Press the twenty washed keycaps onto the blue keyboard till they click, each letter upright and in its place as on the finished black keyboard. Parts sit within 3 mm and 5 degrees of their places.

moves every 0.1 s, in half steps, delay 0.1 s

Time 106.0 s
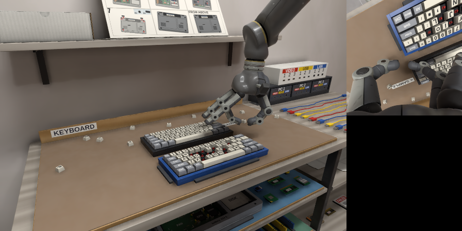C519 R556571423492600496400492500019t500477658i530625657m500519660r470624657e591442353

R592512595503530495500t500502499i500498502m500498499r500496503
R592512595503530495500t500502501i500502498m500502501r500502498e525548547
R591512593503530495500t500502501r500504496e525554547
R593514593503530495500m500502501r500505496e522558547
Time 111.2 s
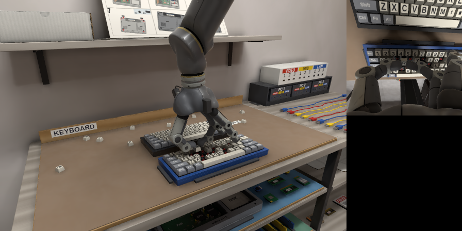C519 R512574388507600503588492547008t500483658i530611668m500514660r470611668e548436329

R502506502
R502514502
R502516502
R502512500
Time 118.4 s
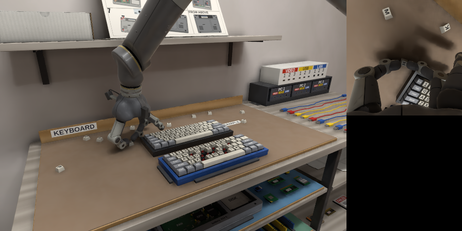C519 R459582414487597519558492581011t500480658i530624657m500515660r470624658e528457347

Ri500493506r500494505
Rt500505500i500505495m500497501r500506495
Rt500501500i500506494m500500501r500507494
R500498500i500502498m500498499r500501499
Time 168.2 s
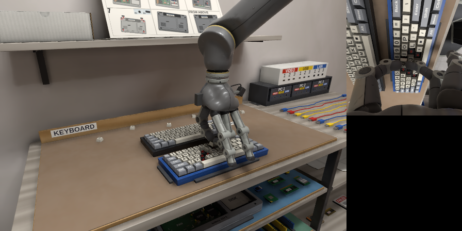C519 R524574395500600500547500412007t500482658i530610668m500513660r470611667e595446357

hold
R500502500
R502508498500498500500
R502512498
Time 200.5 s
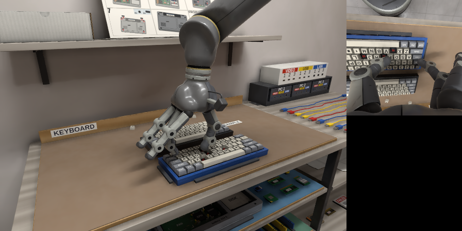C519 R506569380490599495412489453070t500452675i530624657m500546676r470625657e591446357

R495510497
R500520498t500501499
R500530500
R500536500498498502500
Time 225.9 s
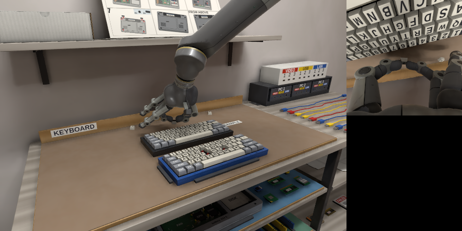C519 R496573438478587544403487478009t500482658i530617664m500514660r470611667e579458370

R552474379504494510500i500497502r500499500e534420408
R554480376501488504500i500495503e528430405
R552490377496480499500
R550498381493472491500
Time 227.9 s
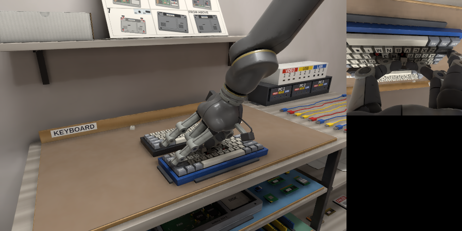C519 R516576390468590530416487448009t500482658i530611667m500514660r470610668e589434340

hold
hold
Rt500495500m500504500
R500496502t500485500i500506496m500513500r500506496
R500492502t500479502i500511493m500515500r500510493
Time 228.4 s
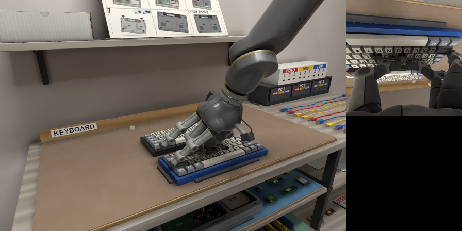C519 R516576390468590530416487448016t500479657i530611667m500518660r470610668e589434340

R501494504497500494500t500486502i500512491r500510493
R498496502491500491500t500495501r500508494
R500500500487502492500t500501500r500505496
R500500502480502489500t500503499r500503497
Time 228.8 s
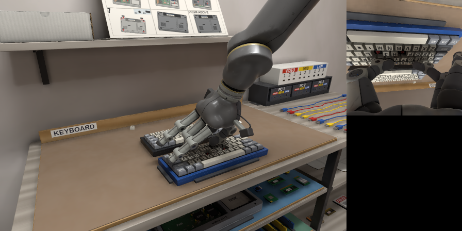C519 R516575391471592527415489448044t500463659i530623659m500531660r470621660e591435342

R496498503475500484500i500501499
R496498503471500480500
R496498501471502480500
R496500499475502484500
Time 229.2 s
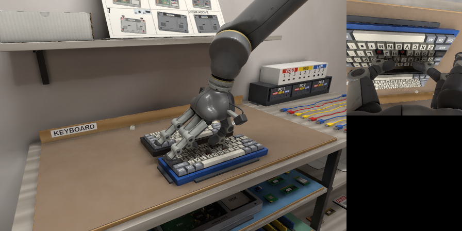C519 R516574391482598511413490451042t500466658i530624657m500532660r470624657e598444353

R498500500482500487500
R500500500489500492500
hold
hold
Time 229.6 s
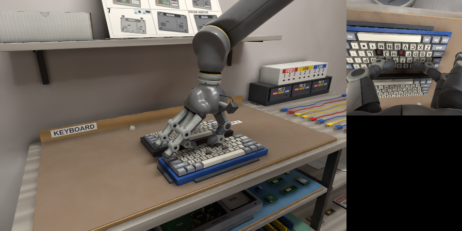C519 R515574390492600496412491453042t500466658i530624657m500532660r470624657e596450361

Rt500503500m500498500
R500502500t500511500m500490500
R500504500t500512500m500488500
Rt500511500m500488500
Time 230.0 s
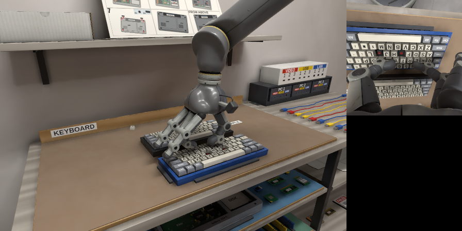C519 R516575390492600496412491453031t500472658i530624657m500526660r470624657e596450361

R500502500m500495500
R500502500t500496499m500498499
R500502500t500497499i500496504m500497499r500496504
R500502500t500502500i500501500m500499500r500501500
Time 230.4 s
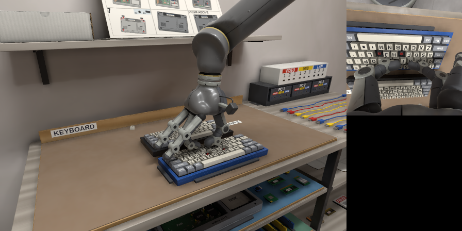C519 R516575390492600496412491453018t500477658i530624657m500518660r470624657e596450361

R500504500500498500500t500501499i500498502m500498499r500498502
Rt500504500i500501499m500500501r500501499
R500502500t500501499m500498499r500500499
R500502500t500501500i500499501r500499500
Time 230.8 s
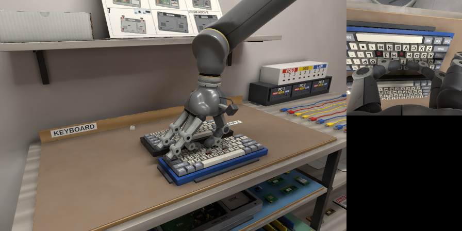C519 R516576390492600496413491452015t500478657i530623659m500517660r470622660e596450362

R500504500i500502498m500499500r500503497
R500504500t500501500i500499500m500499500r500503497
Rt500502501i500503497m500502501r500505496
R500502500t500504501i500503497m500497501r500506494
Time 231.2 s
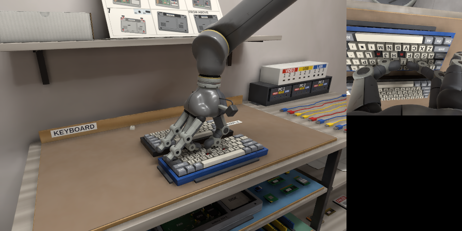C519 R515576390492600496413491452013t500479657i530621660m500515659r470618662e595451362

Rt500505501m500496501
Rt500505500m500495500
Rt500504500m500495500
Rt500499500m500495500
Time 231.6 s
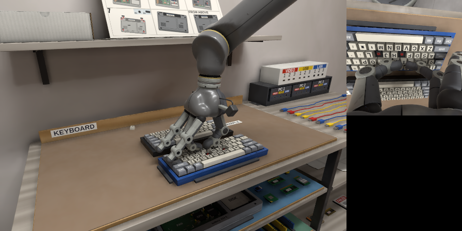C519 R516576390493600496412492452005t500484658i530621661m500512660r470619662e595451362

Rt500500499m500499499r500505496
Ri500501499m500500498r500503498
Ri500499500r500501499
Rt500501500i500501499r500499501
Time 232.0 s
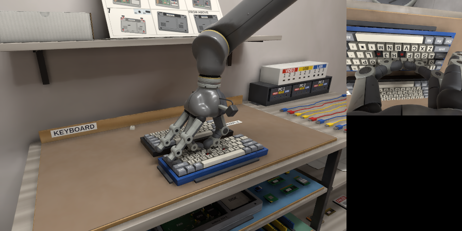C519 R516577390493600496413492452003t500483657i530619662m500509659r470621660e595451362

Rt500500501i500504496m500502500r500499500
R500498498t500498500i500505496m500505501r500502498
R500494498t500490502i500505496m500515502r500504496
R500490500t500482501i500505496m500520501
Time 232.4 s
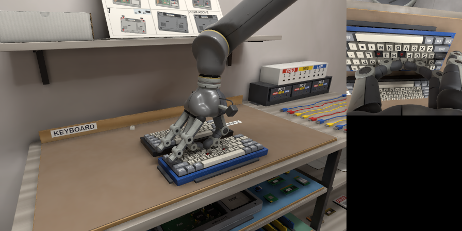C519 R516576390492600496413491452007t500482657i530618663m500513659r470618662e595450362

R500490502t500485501i500505495r500503497
R500492500m500509500r500503497
Ri500504496
Ri500503497r500503497
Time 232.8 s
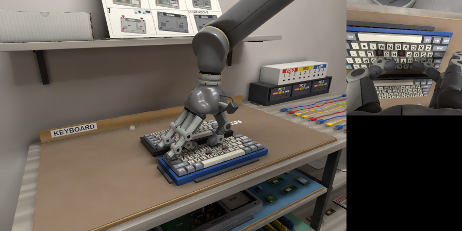C519 R516574390492600496412491452040t500467658i530620661m500530660r470618663e596450361

Rt500499500i500503497
Ri500503497r500503497
R498498500t500498500i500503497m500503500
R485490494498500502500t500495506i500503497m500512512r500505496
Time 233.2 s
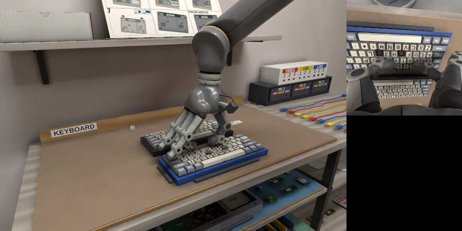C519 R515574390492600496413491452043t500465658i530619662m500532660r470616665e596450361

R472480486499500504500t500489515i500503497m500510514
R464478479497500505500t500488515i500503497r500506495
R462480478497502505500i500503497m500504506r500505496
R469488485499502504500t500495504r500505496
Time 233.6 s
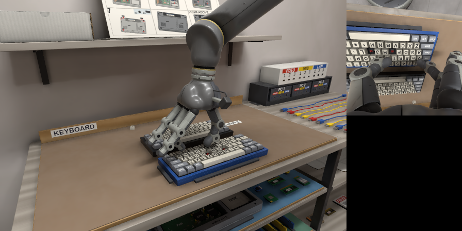C519 R509570387490599494413488453065t500454672i530617664m500542674r470620661e595449360

R480492489499500504500t500498501i500505496
R489496496t500502499i500506495
Rt500502499i500506495r500502498
R500506500i500505496
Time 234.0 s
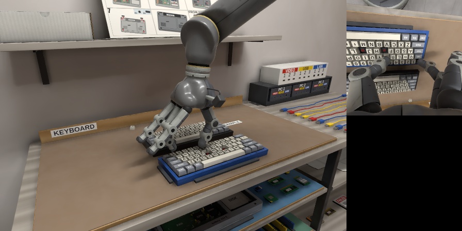C519 R505569385487599493413486453071t500451675i530619662m500545676r470623659e593449360

R500514500i500505496
R500522500i500505496e498514514
R500530500r500503497e499518518
R500538500
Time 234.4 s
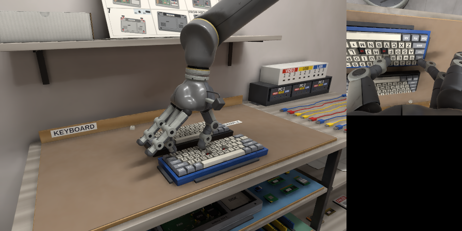C519 R505571385488599494413487453070t500453674i530623658m500545676r470623659e592450361

R498542498
R498540498
hold
Rt500497503
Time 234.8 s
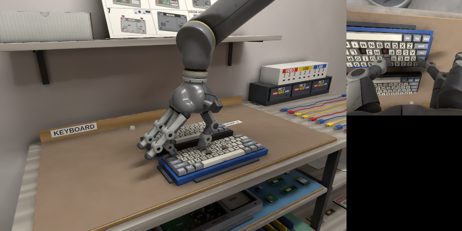C519 R506572385492600497412492453068t500454672i530625657m500545676r470622659e589449361

Rt500496504
R498532498
R498502498t500496505
R500474500t500501498m500496494r500502498
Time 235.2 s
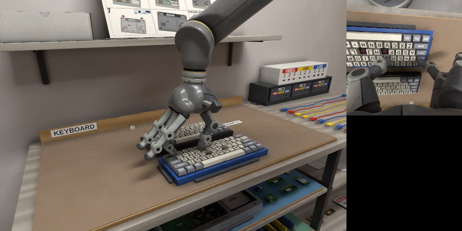C519 R505571385493600497412492453069t500453674i530625657m500545676r470622659e588449361

R502470502t500509490m500488484
R504480501t500512483m500489485
R508492513498504502500t500511486m500490491
R519496531500508498500t500507491m500491497
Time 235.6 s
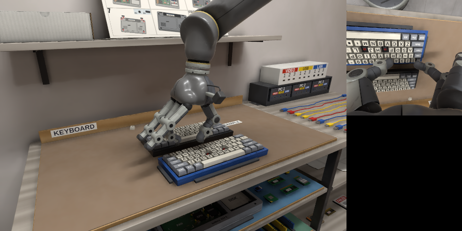C519 R506567386488599494412487454045t500464661i530625657m500532661r470621660e594448359

R537498557505520491500t500504497m500487500
R553502581510536486500t500503500m500490500e489490492
R561502596516546483500t500504502m500495500e483490493
R567504603519552481500t500505501m500497499e473492494
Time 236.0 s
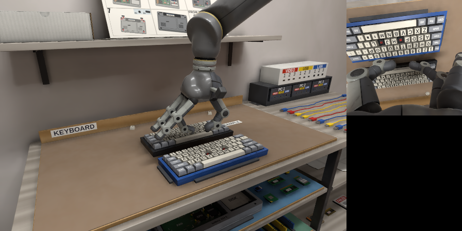C519 R515567400495600501404495472029t500469657i530625657m500521660r470621660e593447358

R567506607524556482500t500506501e467496499
R567508607528556484500t500505500m500499500e466500503
R569508607530556485500t500505500e467506509
R569510607532554487500t500505499e468512515
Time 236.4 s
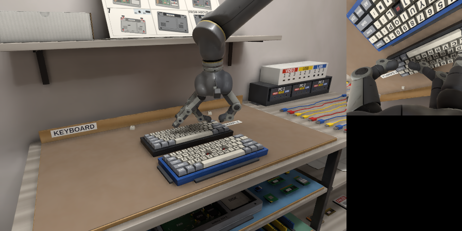C519 R533568427514597519403510521021t500475658i530625657m500519660r470621660e586447359

R569512607535552490500t500501499i500497502m500497499r500502498e469516521
R567514607537552492500t500502500i500499500m500499500r500503497e470522527
R567516607538550494500t500501500i500499501m500498499r500502498e472530531
R565518605538544496500i500502498m500501500r500505496e475536532
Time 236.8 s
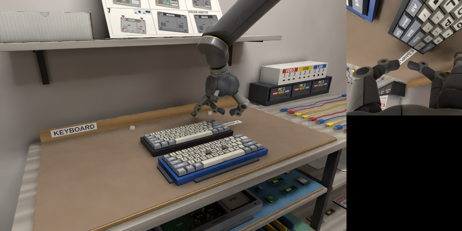C519 R549571452530589534420504560017t500478658i530623658m500518660r470620661e580453366

R557520590532534499500t500501500e481536531
R546520572526526500500i500501499e488534528
R529520546516514500500r500501499
R514518526508504499500
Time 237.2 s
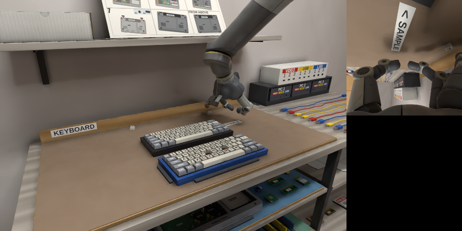C519 R559575467538583542434493575017t500478658i530624657m500519660r470625657e577459371

R504508512
hold
hold
R500508498
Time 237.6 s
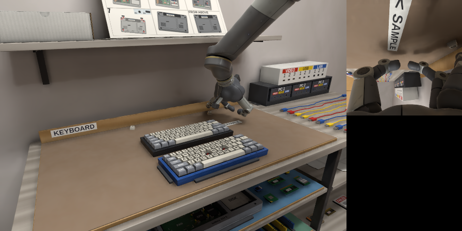C519 R560577469539581543434491575017t500478658i530625657m500519660r470625657e577462373

R500518498
R500520500
R502516500
R502510500
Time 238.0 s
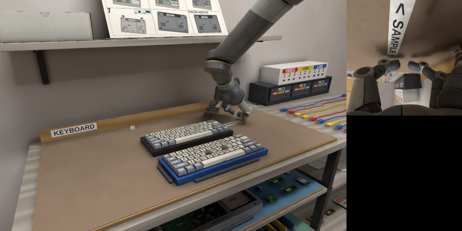C519 R560581469539581543434491575017t500478658i530625657m500519660r470625657e576464374

R502506498
R505504491i500498502
R509502482
R515500465
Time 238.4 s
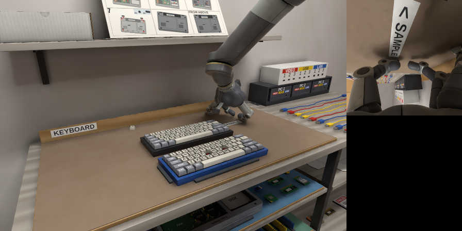C519 R561582467538581544434491575017t500478658i530626656m500519660r470625657e577462373

R519500451i500498502
R521502442i500498502
R525502437e516470473
R527500437i500497503
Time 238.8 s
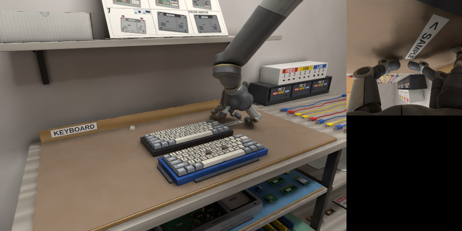C519 R566582455538581544434490574017t500478658i530626655m500519660r470625657e580455368

R527500437
R525500437i500496504
R525502437i500498502
R527502437i500499501
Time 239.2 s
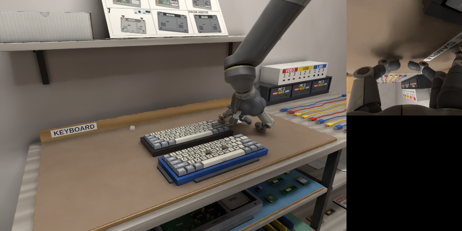C519 R572581441538581544434490574017t500478658i530626656m500519660r470625657e581448360

R525502437
R522500446i500499501e509480478
R518500457i500499501e509486482
R513502470
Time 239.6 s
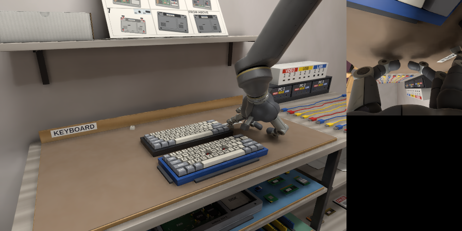C519 R577582429538581544434490575017t500478658i530626656m500519660r470625657e583443355

R505500483
R499494494i500499501
R496488501
R496480503i500497502
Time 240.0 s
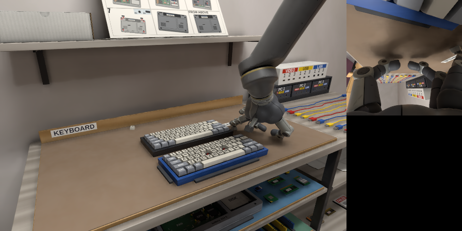C519 R577581427538581544434491575017t500478658i530626656m500519660r470625657e583442353

R498478502i500499501
hold
R500498500
hold
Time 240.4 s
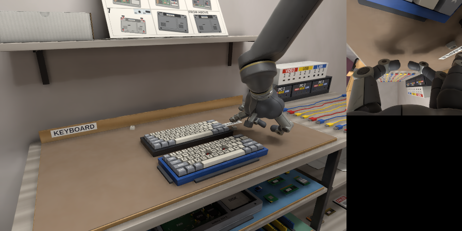C519 R577577427538581543434491575017t500478658i530625657m500519660r470625657e583440350

R500498500
R498498500
R491496507499504504500
R482494513496508511500
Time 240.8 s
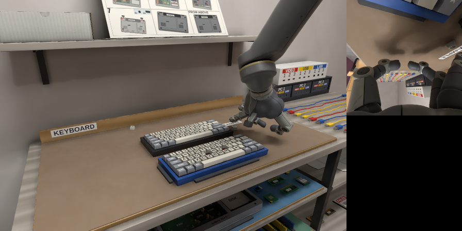C519 R576577427538582543434491575017t500478658i530625657m500519660r470625657e583440350

R471494521491516520500
R460498529487522530500
R455500533483528535500
R451500536479532536500e547536541
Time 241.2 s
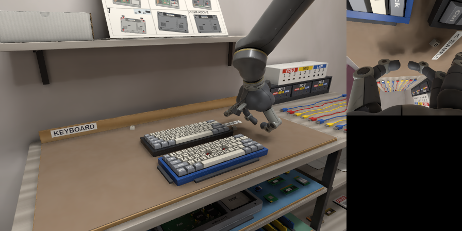C519 R567576433526592529451487586017t500478658i530625657m500519660r470625657e588443354

R449500536477534536500
R453502536477532534500
R456504529478528530500
R461504524481524523500
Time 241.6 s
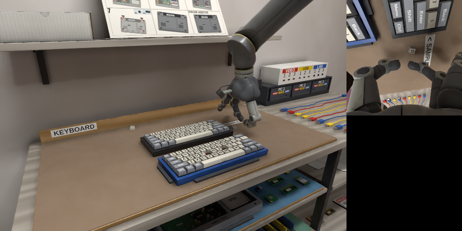C519 R556577440507599508476494597017t500478658i530625657m500519660r470625657e596454365

R473504518486518514500
R482504513493510509500
R491504507
hold
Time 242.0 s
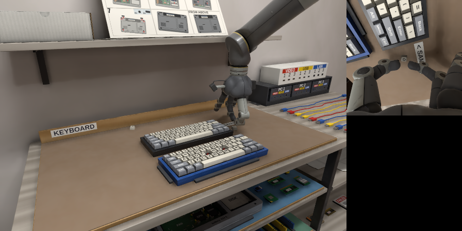C519 R552578443500600500485500599017t500478658i530625657m500519660r470625657e597459369

R500498500500500500500
hold
R500500500
R500502500
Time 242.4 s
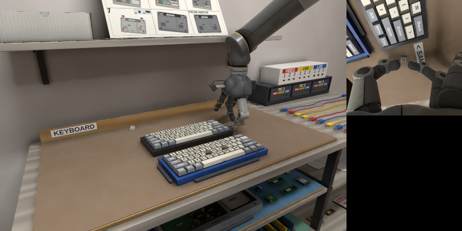C519 R552578443500600500485500599017t500478658i530625657m500519660r470625657e597459370

R500508500
R500516500
R500520502
R500518502t500504500m500496500
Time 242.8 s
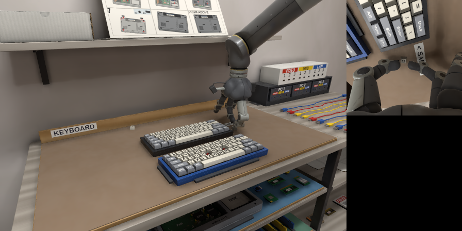C519 R552580443500600500485500599017t500478658i530625657m500519660r470625657e596460370

R500512500t500505500
R502506500t500505500m500495500
R502502500t500504500m500495500
Rt500504500m500495500
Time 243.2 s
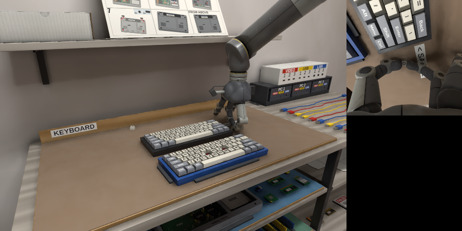C519 R552583443500600500485500599008t500483658i530625657m500515660r470625657e596462371

Rt500500499m500498499r500499501
R500498498i500497503m500497497r500496504
R497486496500498500500t500500498i500495504r500494505
R495468491500494500500t500503498i500494505m500496498e506486487
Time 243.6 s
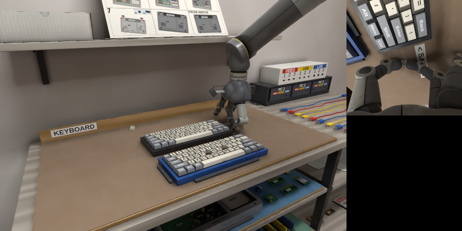C519 R552582443500600500485500599008t500482658i530623659m500514660r470623659e596461371

R481456467500476500500i500495504m500497500r500497502
R467450444500454500500i500494505
R459460432498438500500
R458476428498430500500i500497502m500496498r500504497
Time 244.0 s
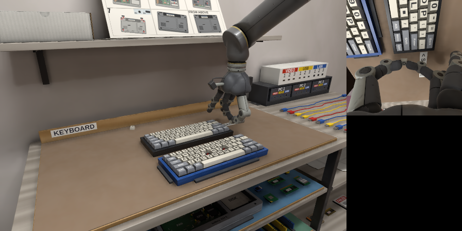C519 R546572434500600501460499592008t500483658i530616664m500514661r470613667e597455366

R459490430498426502500t500502499i500500499r500504497e511482480
R459494432498426502500i500501499e514488486
R461498431498426500500i500497502e508490489
R459500432498426500500e504492489
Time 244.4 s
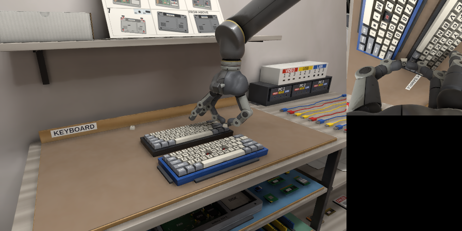C519 R536570416499600500413499549008t500483658i530614665m500514661r470614666e599449359

R459504432500426502500e503494491
R461506431500428502500e503498495
R459508432500428502500
R459510432498428502500
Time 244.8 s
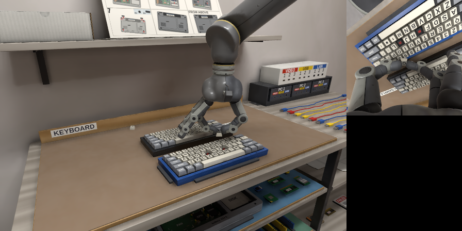C519 R528571403498600500400498501008t500483658i530611668m500514661r470614666e600448358

R464510437498438502500
R467510446500450502500
R475508459500468500500
R485506472500484500500
